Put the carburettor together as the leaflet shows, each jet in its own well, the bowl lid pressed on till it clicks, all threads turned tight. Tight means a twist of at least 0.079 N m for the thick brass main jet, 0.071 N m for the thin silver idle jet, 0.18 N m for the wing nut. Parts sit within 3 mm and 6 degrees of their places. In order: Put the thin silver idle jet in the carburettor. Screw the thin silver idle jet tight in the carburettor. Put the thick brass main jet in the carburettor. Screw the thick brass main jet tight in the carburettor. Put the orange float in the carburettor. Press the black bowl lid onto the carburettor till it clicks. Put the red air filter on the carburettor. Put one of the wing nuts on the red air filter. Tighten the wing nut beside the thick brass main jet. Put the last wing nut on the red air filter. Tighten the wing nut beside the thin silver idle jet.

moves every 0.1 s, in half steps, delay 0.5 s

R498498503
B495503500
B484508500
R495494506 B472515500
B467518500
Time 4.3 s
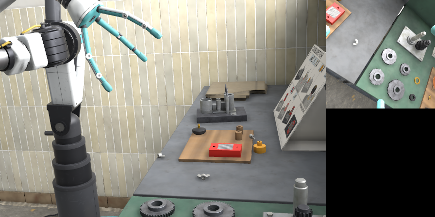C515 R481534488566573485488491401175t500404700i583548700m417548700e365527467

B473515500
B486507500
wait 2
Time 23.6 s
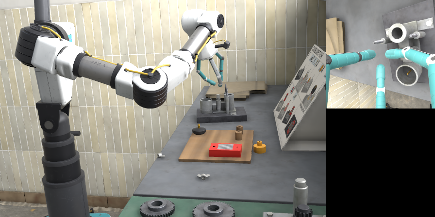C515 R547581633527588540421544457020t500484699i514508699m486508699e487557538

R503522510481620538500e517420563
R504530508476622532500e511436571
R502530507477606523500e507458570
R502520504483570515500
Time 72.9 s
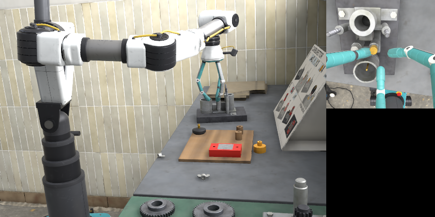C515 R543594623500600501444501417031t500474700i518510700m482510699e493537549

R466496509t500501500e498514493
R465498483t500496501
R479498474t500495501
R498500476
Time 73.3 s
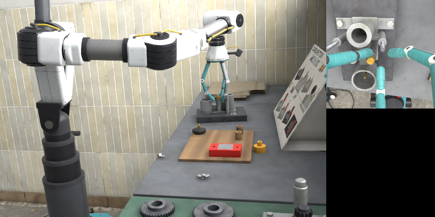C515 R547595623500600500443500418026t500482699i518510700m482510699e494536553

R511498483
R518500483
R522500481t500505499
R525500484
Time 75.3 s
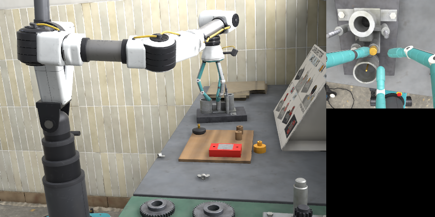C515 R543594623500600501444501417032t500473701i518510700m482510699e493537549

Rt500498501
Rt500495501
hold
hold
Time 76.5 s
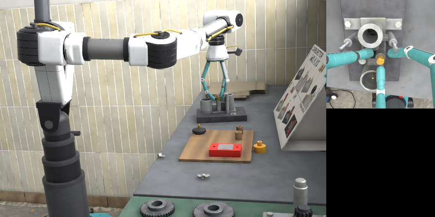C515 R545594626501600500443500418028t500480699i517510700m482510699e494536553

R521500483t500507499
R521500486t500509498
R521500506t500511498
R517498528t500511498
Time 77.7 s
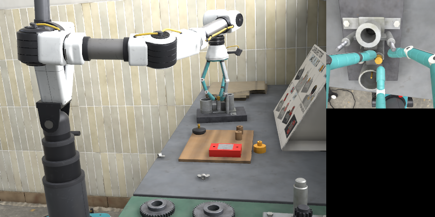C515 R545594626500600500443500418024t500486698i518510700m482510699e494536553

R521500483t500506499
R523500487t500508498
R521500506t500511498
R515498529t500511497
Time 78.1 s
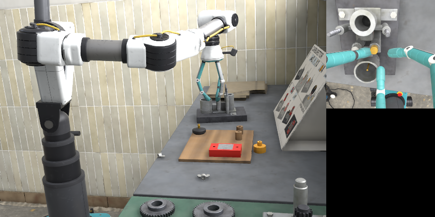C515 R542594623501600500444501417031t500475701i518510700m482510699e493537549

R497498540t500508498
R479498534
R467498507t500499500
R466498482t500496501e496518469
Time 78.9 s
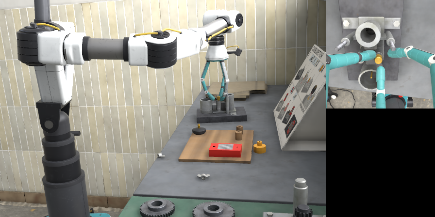C515 R545594626500600500443500418024t500485698i518510700m482510699e494536553

R521500483t500506499
R523500487t500508499
R521500506t500511498
R515498529t500511498
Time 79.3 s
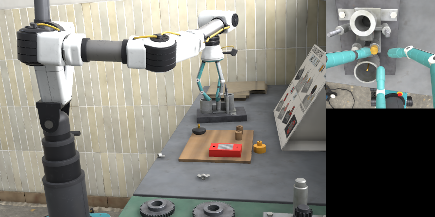C515 R542594623500600501444501417031t500475700i518510700m482510699e493538549

R498498539t500508498
R479498534
R466498509t500499500
R465498483t500496501
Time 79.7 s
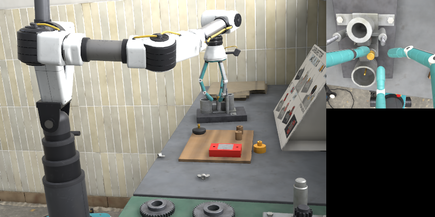C515 R545594621500600500443500418031t500475701i518510700m482510699e493537550

R479498474t500495501
R497498478
R511498483
R518500483
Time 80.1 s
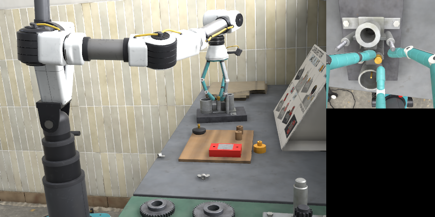C515 R545594626500600500443500418024t500485698i518510700m482510699e494537553

R522500481t500505499
R524500485t500508498
R522500504t500510498
R515498529t500511498
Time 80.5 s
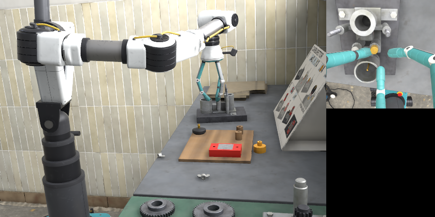C515 R542594623500600500444501417031t500475700i518510700m482510699e493537549

R497496540
R478496536t500503499
R466498509t500498500
R465498483t500496501
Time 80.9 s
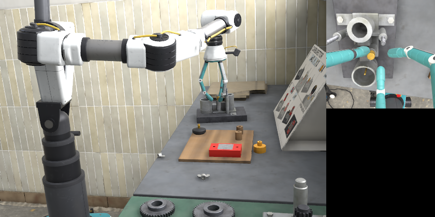C515 R546594621500600500443500418031t500475700i518510700m482510699e493537550

R479500474t500495501
R497498478
R511500483499500502500
R518500483
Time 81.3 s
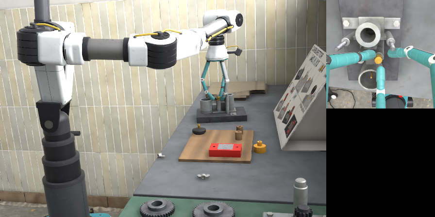C515 R545594626500600500443500418025t500484698i518510700m482510699e494536553

R521500483t500506499
R521500486t500508499
R521500506t500510498
R519498527t500511498
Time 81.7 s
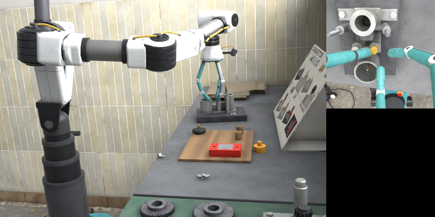C515 R542594623500600500444501417031t500475700i518510700m482510699e493537549

R513498533t500508498
R506496525
Rt500497501
Rt500495501
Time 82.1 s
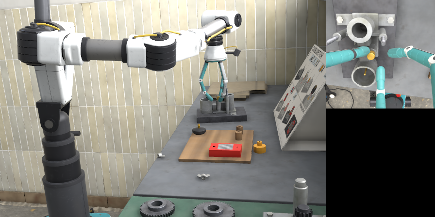C515 R545594621500600500443500418031t500475701i518510700m482510699e493536550

hold
hold
R484498508
R470500513
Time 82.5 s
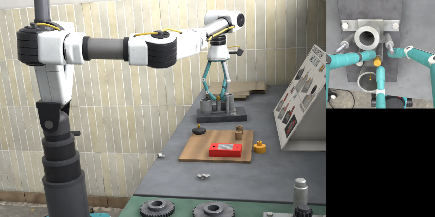C515 R548594625500600500443500418025t500485698i518510700m482510699e494535555

R461500498
R463500479
R477500475500500500500
R490500480
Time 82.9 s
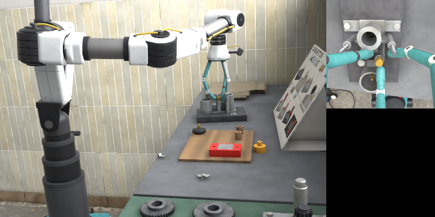C515 R548594625500600500443500418028t500480699i518510700m482510699e494535555

R509498484
R517498485t500506499
R521498483t500507499
R521500486t500509498
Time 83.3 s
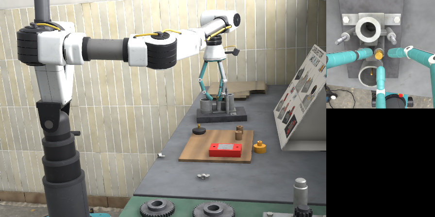C515 R543595624500600500443500418029t500478700i518510700m482510699e493537550

R522500504t500511498
R517498528t500511498
R498498539t500508498
R477498533t500503499
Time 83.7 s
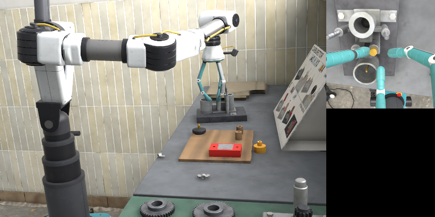C515 R543594623500600500444500417032t500473701i518510700m482510699e493536549

R464498508t500498500
R463498482t500495501
R479498474t500495501
R497498478t500497501
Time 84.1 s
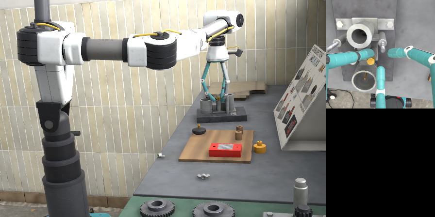C515 R547595622500600500443500418026t500482699i518510700m482510699e494536552

R511498483
R518500483t500504499
R521500483t500506499
R524500485t500508498
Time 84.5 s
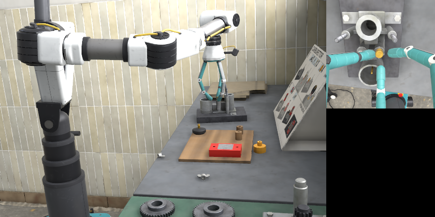C515 R543594625501600500443500418025t500482699i518510700m484509699e494536552

R521500506t500511498
R515498529t500511497
R497498540t500507498e504504541
R479496534
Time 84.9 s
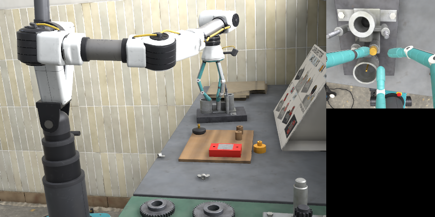C515 R543594622500600500444500417033t500473701i518510700m482510699e493536549

R466498509t500498501
R466498482t500496501
R479498474t500495501
R497500478
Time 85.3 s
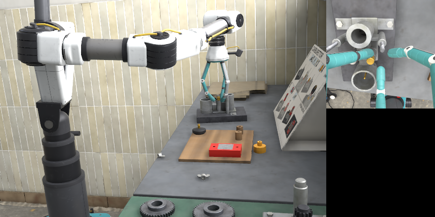C515 R547595623500600500443500418025t500483698i518510700m482510699e494536553

R511500483t500502500
R518500483
R521500483t500506499
R521502486t500508498
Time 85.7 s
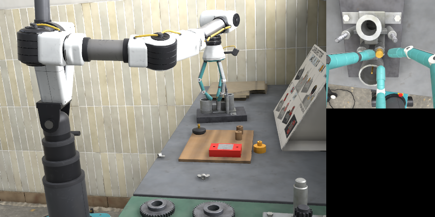C515 R543594624501600500443500418027t500480699i518510700m483510699e494537550

R521500506t500510498
R515498529t500511498
R497498540
R479498534
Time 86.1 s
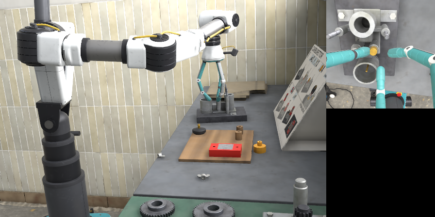C515 R543594622500600500444500417032t500473701i518510700m482510699e493537549

R467498507t500498500
R466498482t500496501
R479498474t500496501
R497498478t500498500
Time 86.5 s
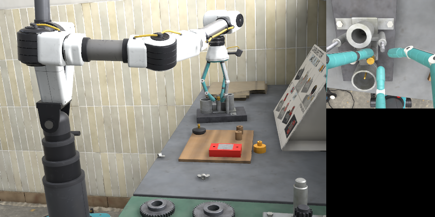C515 R547595623500600500443500418026t500483699i518510700m482510699e494536553

R511500483
R518500483t500505499
R521500483t500506499
R521500486t500509498
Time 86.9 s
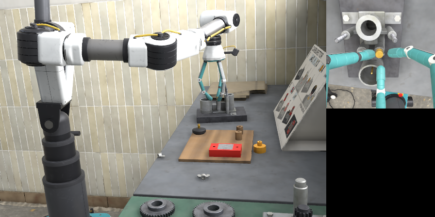C515 R543594624501600500443500418028t500479700i518510700m483510699e494537550

R520500507t500510498
R514498531t500510498
R497496540t500507498
R479496534t500503499
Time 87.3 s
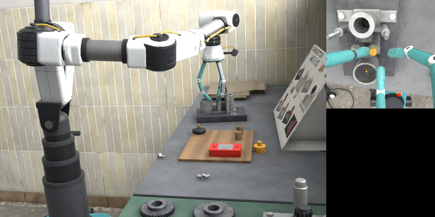C515 R544594622500600500444500417032t500473701i518510700m482510699e493537549

R467498507t500497501
R465498483t500495501
R479498474t500495501
R497498478
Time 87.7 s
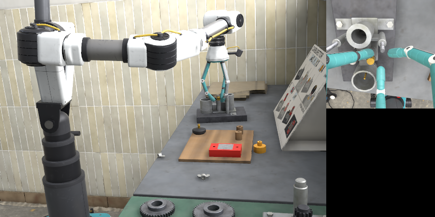C515 R547595623500600500443500418026t500483699i518510700m482510699e494536553

R509498482
R516500482t500505499
R521500483t500507499
R521500486t500509498
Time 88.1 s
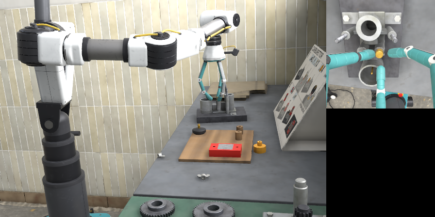C515 R543594625501600500443500418026t500481699i518510700m484510699e494537552

R521500506t500511498
R518498529t500511498
R512498534
hold
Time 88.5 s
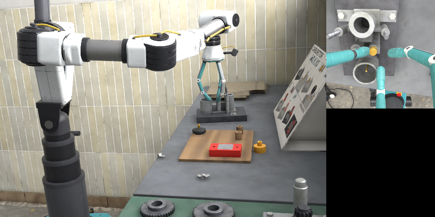C515 R543594622500600500444500417033t500473701i518510700m482510699e493537549

Rt500497500
Rt500495501
R499496504
hold
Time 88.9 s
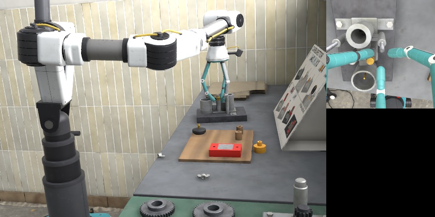C515 R547595623500600500443500418025t500484699i518510700m482510699e494536553

Rt500498500
R491498506
R476498512
R464498505
